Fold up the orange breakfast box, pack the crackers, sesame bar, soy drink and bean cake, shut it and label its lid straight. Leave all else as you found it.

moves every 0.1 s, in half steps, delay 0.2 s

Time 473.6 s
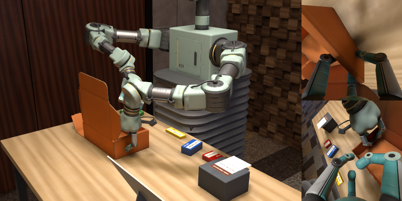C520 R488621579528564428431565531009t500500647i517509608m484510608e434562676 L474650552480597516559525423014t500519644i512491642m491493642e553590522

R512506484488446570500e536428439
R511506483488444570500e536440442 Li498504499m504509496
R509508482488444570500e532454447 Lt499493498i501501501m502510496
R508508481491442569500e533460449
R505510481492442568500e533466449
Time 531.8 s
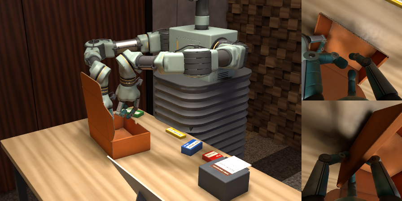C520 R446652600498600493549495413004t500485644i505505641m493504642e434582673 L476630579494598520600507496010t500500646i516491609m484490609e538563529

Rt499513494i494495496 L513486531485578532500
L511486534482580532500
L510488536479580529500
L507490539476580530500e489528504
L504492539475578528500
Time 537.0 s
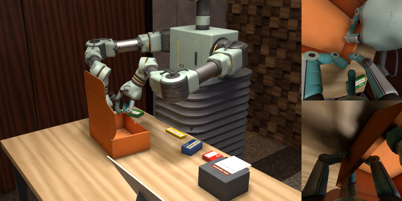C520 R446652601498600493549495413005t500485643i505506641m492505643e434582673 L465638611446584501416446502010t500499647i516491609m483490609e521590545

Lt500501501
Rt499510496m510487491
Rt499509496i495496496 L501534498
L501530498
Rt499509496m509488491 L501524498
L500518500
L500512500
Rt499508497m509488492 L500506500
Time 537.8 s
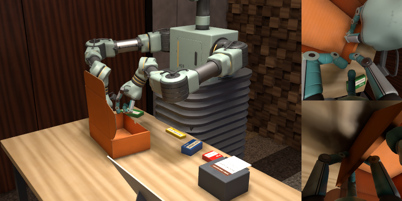C520 R446652601498600493549495413005t500485644i504506641m492505643e434582673 L465638611446584501416446502009t500500647i516491609m483490609e521590545

R503500500t499506497i497497497m507492494 L502498501
R504500498t500502499i499499499m502497498 L504490501
R505500497t500499500i501500500m499500500 L507480501e499490502
R507498495t500498500i502501500m498501500 L511470499t500502501
R508498493t500497500i503502500m497501500 L514462498t500500499
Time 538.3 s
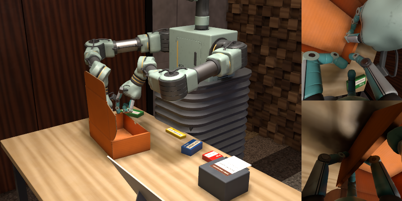C520 R446652600498600493549495413006t500484644i505506641m492505643e434582673 L465637611448586501414448502010t500500647i516491609m483490609e520588545

Rt500496500i504502500m496502500 L514470498
R504498495t500490501i512505503m487507502
Rt500488502i513506504
Rt500493502i512505504m490506502
Rt500499501i508503503m495503502
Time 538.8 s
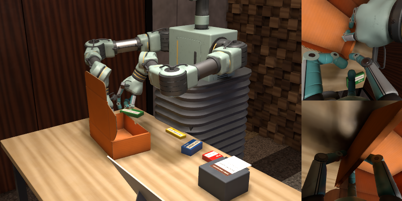C520 R447652599498600493549495413023t500475645i513509642m484509644e434582672 L467632610448586501414448502010t500500647i516491609m483490609e520584544

Rt500502501m497502502
Ri503501501m498501501
hold
hold
hold
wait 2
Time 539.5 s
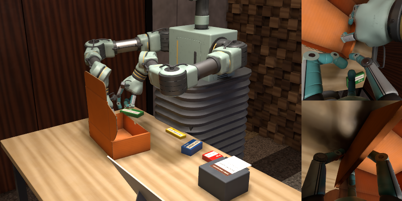C520 R447652599498600493549495413039t500472647i524514646m476514647e434582671 L467632610448586501414448502010t500500647i516491609m483490609e520584544

R503496502
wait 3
L529492464512480492500
L556486430521460483500
R503498500 L578480399529444477500
L590480387530436472500
Re501502496 L591478383528434471500e609460418
R504494501 L591480383526432470500
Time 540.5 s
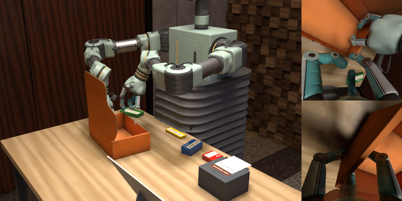C520 R447652600498600493549494413039t500472647i524514646m476514647e434582672 L473631602454589500412455484010t500500647i516491609m483490609e527580538

R512478507 L592480384524430470500
R521458512 L592480384521430471500
R529438518 L592480384518430471500
R532424521 L591478386515428471500
R532410521 L589478385512428472500
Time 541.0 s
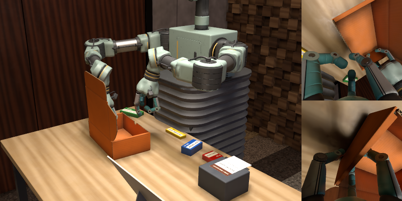C520 R448651600498600493549495413039t500472647i524514646m476514647e434580672 L489628581470595500421475444010t500500647i516491609m483490609e549572523

R528406525t500496500i504502501m496502500 L589480385511428470500
R520422555503502500500t500487500i511506501m489506500 L589480385508428471500
R513446587t500480500i518510500m482510500 L587480391504430473500
R505472619504504498500t500475500i523513500m478513500 L564484420502448478500
R500488638505504497500t500480500i519511500m482511500
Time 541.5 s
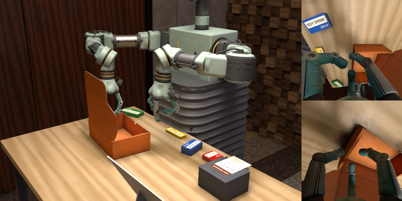C520 R454634605498600493549495413048t500468647i527516647m472516647e433571676 L509625556491600500459496409010t500500647i516491609m483490609e572564516

R498494647505504497500 L514494486499488494500
R497498651507504498500
R497498651507504498500
R500498651507504498500
R501498649507506498500e533494644
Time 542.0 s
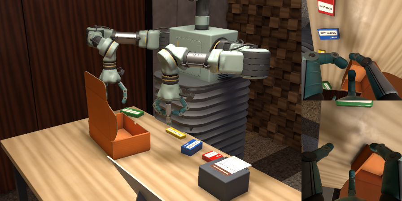C520 R454631630499600496546497411101t500441647i551529647m450529647e432569699 L517623546500600500480500402010t500500647i516491609m483490609e580561516

R502498642e542496636
R502500604m499500500 L502498501
R503500561503502500500
hold
hold
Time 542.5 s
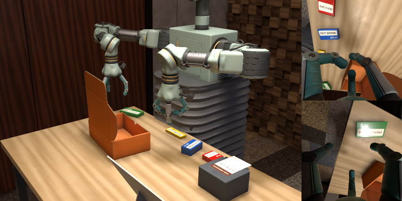C520 R454631657500600499544499410102t500441647i551530647m449530647e438569726 L517623546500600500480500402010t500500647i516491609m483490609e580561516

hold
hold
Lt500501500
Lt500512505i503498511m497498511
Lt500536509i518490531m483490531
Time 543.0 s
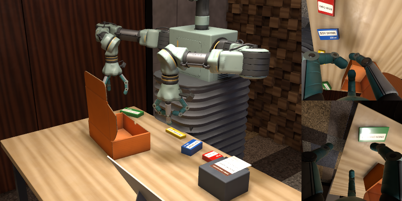C520 R454631660500600500543500410102t500441647i551530647m449530647e439569729 L517623546500600500480500402010t500500647i516491609m483490609e580561516

Lt500558506i540477538m460477538
Lt500563497i549472526m451472526
Li535480509m465480509
hold
Lt500512495i508495498m492496498
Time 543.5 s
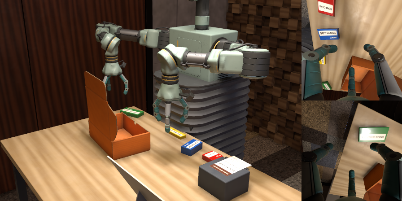C520 R454631660500600500543500410102t500441647i551530647m449530647e439569729 L517623546500600500480500402099t500555655i551471648m449470648e580561516

Lt500508497i505497499
B499501500
B493507500
B482517499
B472527499
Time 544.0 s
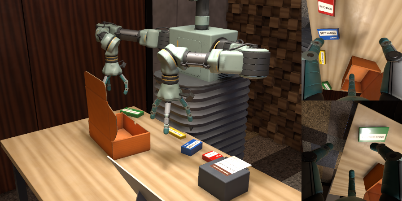C520 R454631660500600500543500410102t500441647i551530647m449530647e439569729 L517623546500600500480500402142t500582647i571459647m429460647e580561516

B466533499
B465533499
B472526499
B484515499
hold
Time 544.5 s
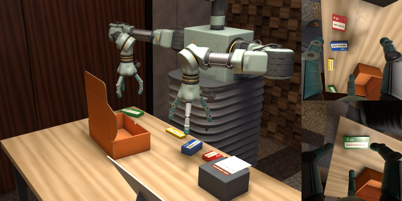C520 R475631658499600500543500410102t500441647i551530647m449530647e459568727 L537623543499600500480500402142t500582646i571459647m429459647e600561513

hold
hold
hold
hold
hold
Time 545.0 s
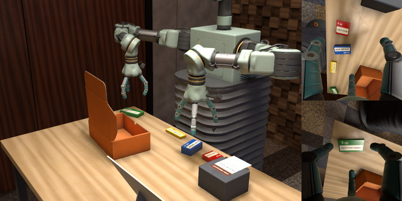C520 R477632658501600500543500409102t500441647i551530647m449530647e464569727 L540623543501600500479500402142t500582646i571459647m429459647e604561512

hold
hold
hold
L502498501
hold
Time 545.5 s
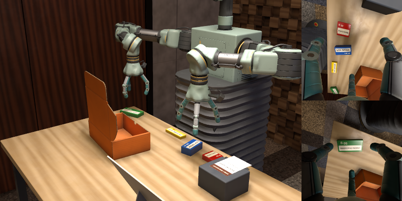C520 R479631658500600500543500410102t500441647i551530647m449530647e465569727 L541623543500600500479500402142t500582646i571459647m429459647e605561512

hold
hold
hold
R498526503
R496552505500498500500
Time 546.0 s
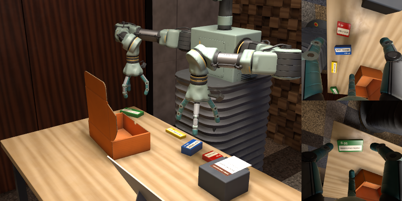C520 R479631658500600500543500410102t500441647i551530647m449530647e465569727 L541623543500600500479500402142t500582646i571459647m429459647e605561512

R494576508
R494580508
R495560506
R499534504
hold
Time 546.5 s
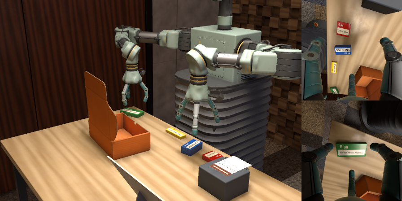C520 R478643659500600500543500410102t500441647i551530647m449530647e464574727 L541623543500600500479500402142t500582646i571459647m429459647e605561512

hold
hold
hold
R502512501
R502528501
R503540502
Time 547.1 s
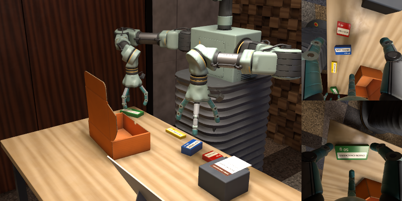C520 R477646659500600500544500410102t500441647i551530647m449530647e465576727 L541623543500600500479500402142t500582646i571459647m429459647e605561512

R502542501
R503542500500498500500
R503538500
R503528500
hold
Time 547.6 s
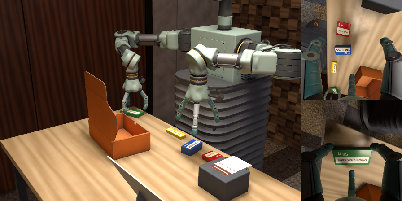C520 R477652659500600500543500410102t500441647i551530647m449530647e464579727 L541623543500600500479500402142t500582646i571459647m429459647e605561512

hold
hold
hold
Rt500504500i498499500m503498500
Rt500505500i497498500
Rm504498500
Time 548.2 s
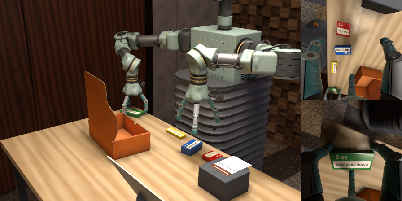C520 R478656659500600500544500410102t500441647i551530647m449530647e464581726 L541623543500600500479500402142t500582646i571459647m429459647e605561512

Ri497498500m504498500
Rt500501500i496498500m504498500
Rt500501500m504498500
Rt500502500i496498500m504498500
Rt500503500i496498500m504498500
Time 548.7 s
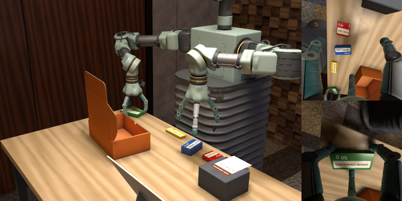C520 R478656659500600500544500410093t500445647i548528647m453527647e464581726 L541623543500600500479500402142t500582646i571459647m429459647e605561512

Rt500503500i496498500m504497500
Rt500503500i496498500m504497500
Rt500504500i496497500m504497500
Rt500505500i496497500m504498500
Rt500505500i496497500m501500500
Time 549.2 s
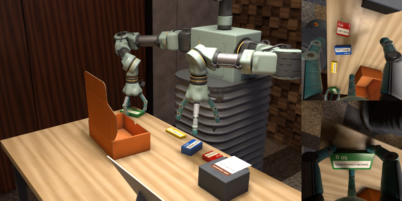C520 R478656659500600500544500410082t500449647i542525647m459524647e464581726 L541623543500600500479500402142t500582646i571459647m429459647e605561512

Rt500505500i500501500
Rt500505500
R502498501t500501499i498500499m502499499
Rt500503499i493496499m507495499
Rt500506499i488493498m512492498
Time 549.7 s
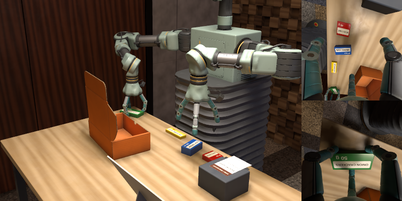C520 R478656659500600500544500410076t500455647i540523647m459524647e464581726 L541623543500600500479500402142t500582646i571459647m429459647e605561512

Rt500509499i487494498m514492498
Ri490497498
Rt500509498i490499498m515491497
Ri491501498m514491497
Ri491501499
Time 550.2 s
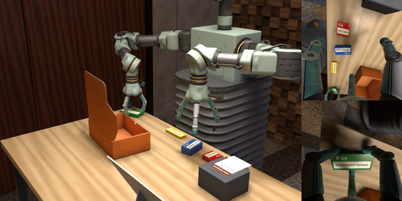C520 R478656659500600500544500410068t500458646i535517646m460523647e464581726 L541623543500600500479500402142t500582646i571459647m429459647e605561512

Rm513490497
hold
R502494501t500506499i490502498
R502480501
R502460501i491496498m515492497e498474499
R502434501
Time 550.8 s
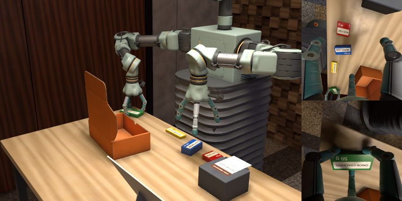C520 R478656659500600500544500410067t500459646i534518646m460523647e464581726 L541623543500600500479500402142t500582646i571459647m429459647e605561512

R502412501
R503396500
R503392500i491501498
R503416500
hold
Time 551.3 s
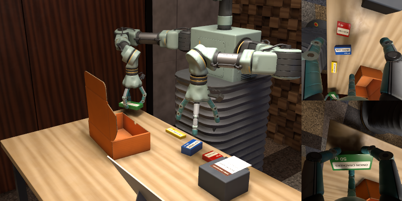C520 R477644659500600500544500410065t500461646i533515646m459523646e465575728 L541623543500600500479500402142t500582646i571459647m429459647e605561512

hold
hold
Ri490502498
R502496501
R501496496499498502500
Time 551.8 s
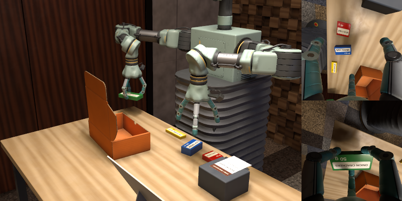C520 R478634659500600500544500410065t500461646i533515645m459523646e465570728 L541623543500600500479500402142t500582646i571459647m429459647e605561512

R489496469490484503500
R478496437482466506500
R469496407478450508500
R465492389481440511500
R464490377489438511500i490503498e468484398
